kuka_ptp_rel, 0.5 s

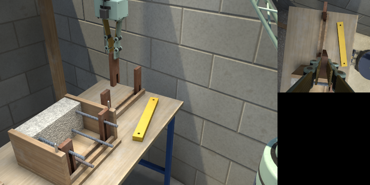R joints 3 35 90 -1 54 78, 853 -44 368, 2 -1 -100, -99 -17 -1, 17. Torso joints 162. Camera 44 744 814, 56 -66 -50, -77 -64 -1

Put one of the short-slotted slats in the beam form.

PTP_REL {A1 -7.41, A2 -4.80, A3 5.53, A4 -0.04, A5 -0.75, A6 7.44}
GRIP(0.0)
